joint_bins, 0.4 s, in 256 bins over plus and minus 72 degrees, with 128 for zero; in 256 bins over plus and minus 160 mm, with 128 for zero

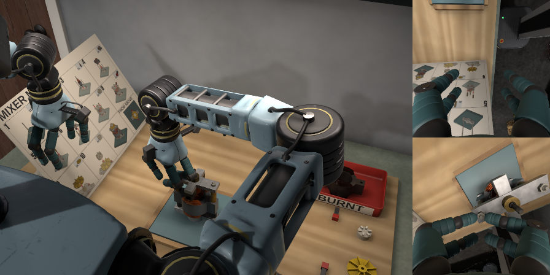R joints 97 22 -101 98 -85 81 15, 441 -28 142, 0 0 -100, -49 -87 0, 9, tips 19 -13 109, 19 13 109, -19 13 109, -19 -13 109. L joints 103 59 -94 124 -80 92 -119, 391 194 215, 1 -1 -100, -100 6 -1, 74, tips 18 45 131, 19 -45 131, -19 -45 131, -19 45 131. Torso joints 754. Base. Camera -116 -324 780, 72 27 -64, 34 -94 -1

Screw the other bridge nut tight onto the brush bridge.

128 128 128 128 128 128 128 0 128 132 128 128 124 128 128 124 128 128 132 128 128 128 128 128 128 128 128 170 128 128 128 128 128 128 128 128 128 128 128 128 128 128 128 128
